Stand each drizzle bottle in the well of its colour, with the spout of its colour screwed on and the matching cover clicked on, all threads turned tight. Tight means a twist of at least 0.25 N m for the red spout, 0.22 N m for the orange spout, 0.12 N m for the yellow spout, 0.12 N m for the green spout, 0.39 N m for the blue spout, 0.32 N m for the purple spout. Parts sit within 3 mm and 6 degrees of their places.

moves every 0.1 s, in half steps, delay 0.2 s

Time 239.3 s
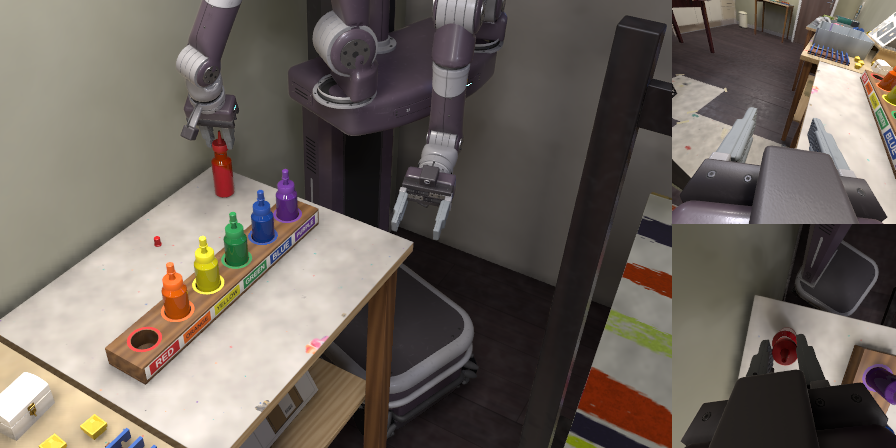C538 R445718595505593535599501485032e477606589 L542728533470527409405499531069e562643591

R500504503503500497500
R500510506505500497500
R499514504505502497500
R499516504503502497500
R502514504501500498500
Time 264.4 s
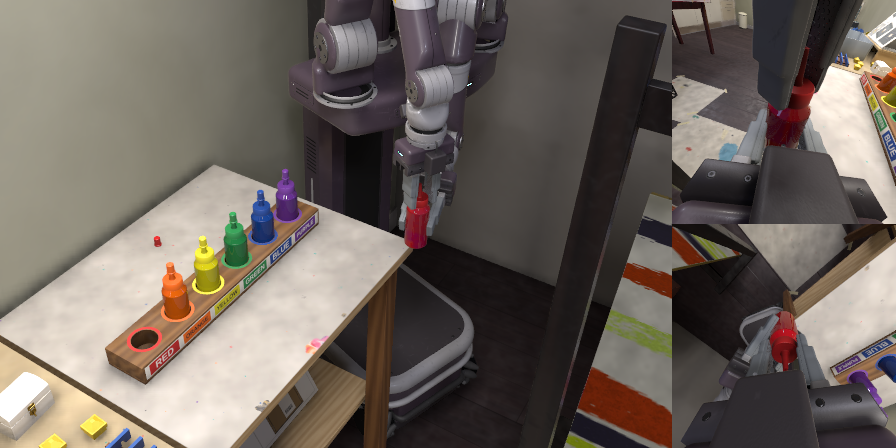C538 R544711535500600500408500461032e526597569 L542726533469527409405500532041e562641592

R499498504500576500500
R499498504498572499500
R499498504498570499500
R499498504500572497500
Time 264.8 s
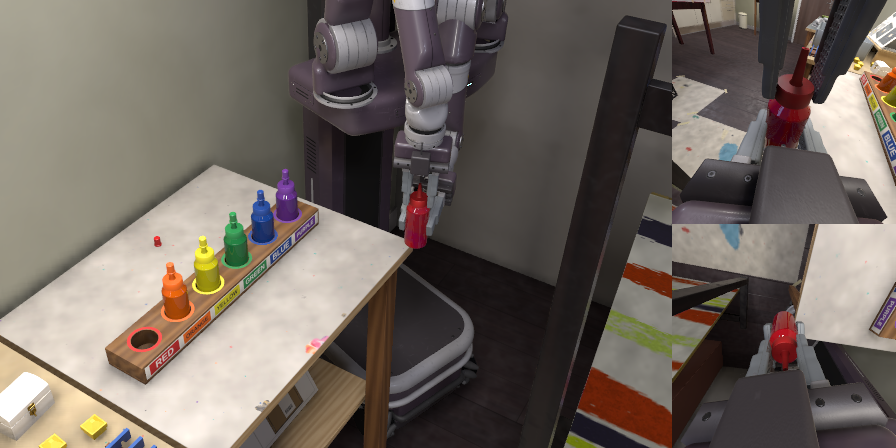C538 R544711535500600501404500527032e526597569 L542726533469526409405500532041e562641592

R499498504501572498500
R500498506500570500500
R500498506498570499500
R500498506498570499500
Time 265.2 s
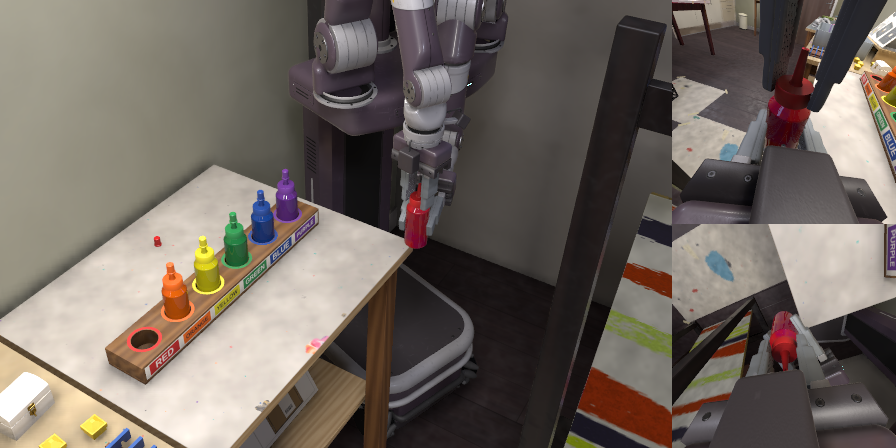C538 R543711535500600501432499573032e526597569 L542726533470526409405500532041e562641592

R500498506498570499500
R500498506498572499500
R502500504498572499500
R503500505498572499500
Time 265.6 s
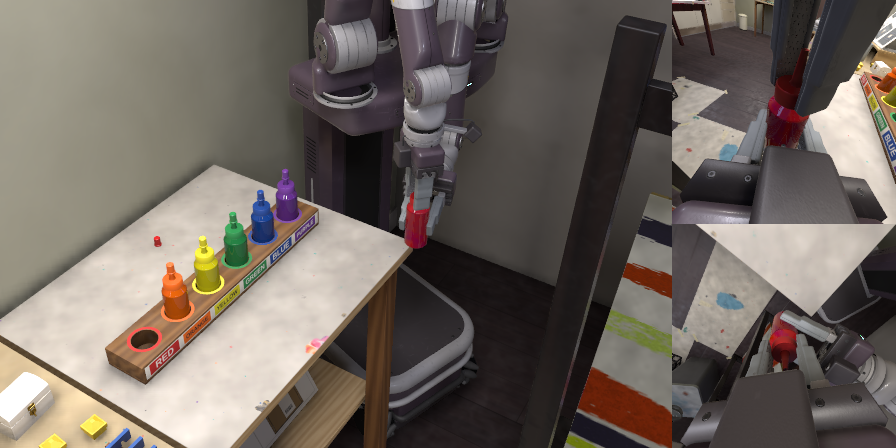C538 R543711536500600500479499598032e526596570 L542726533470526408405500532041e562642592

R500498503500482500500 L500498503500500500500
R499496502
hold
L500498503498502499504
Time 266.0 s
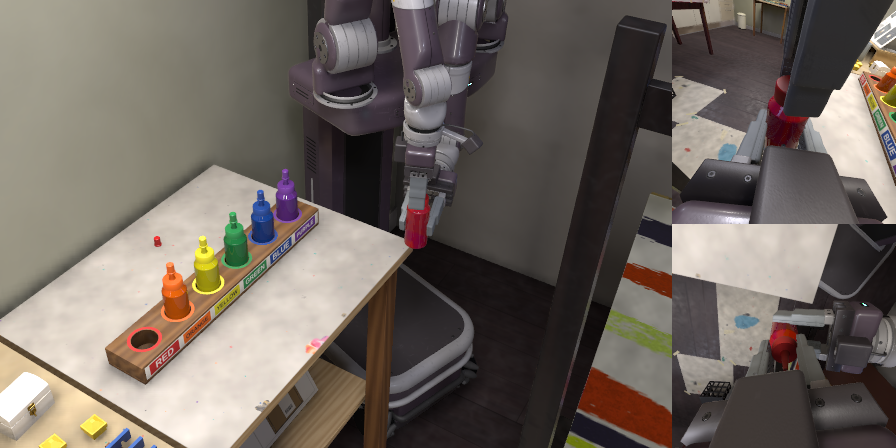C538 R543711536500600500507500600032e526596570 L542726533469526408405500532041e562642592

hold
R500498503500504500500
R500498503500520500500
R500498503500530500500
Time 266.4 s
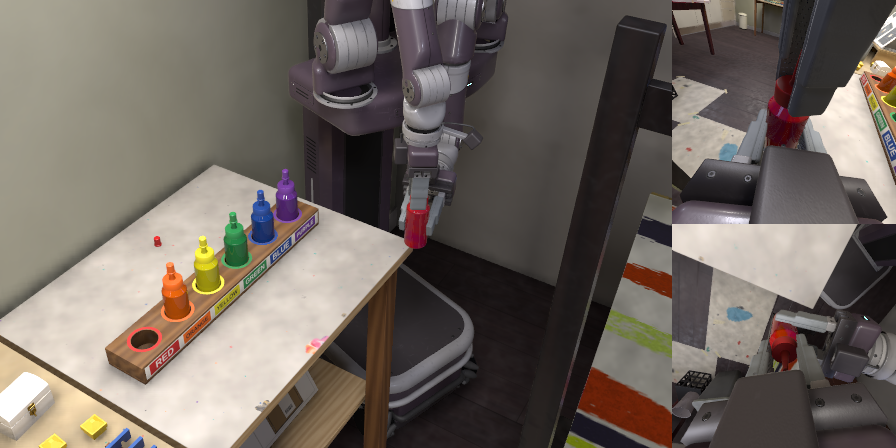C538 R543711536500600500500500600032e525596570 L542726533469526409405500532041e562642592

R500498503500520503500
R500498503500508503500
R500498503500504500500
hold
